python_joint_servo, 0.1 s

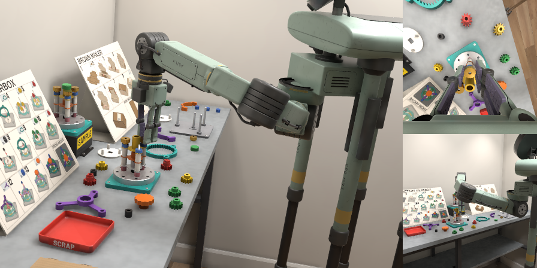R joints -54 107 73 111 69 99 85, 654 -38 130, 0 1 -100, -56 83 1, 24. Torso joints 577. Base. Camera 951 1309 600, -30 -90 -31, -95 29 10
arm.servo_j([-0.936, 1.863, 1.282, 1.936, 1.197, 1.729, 1.476])
arm.gripper.move(0.024)
torso.move(0.577)
base.move(0.000, 0.000, 0.000)

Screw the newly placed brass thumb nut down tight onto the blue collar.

arm.servo_j([-0.932, 1.843, 1.267, 1.942, 1.209, 1.747, 1.613])
arm.gripper.move(0.013)
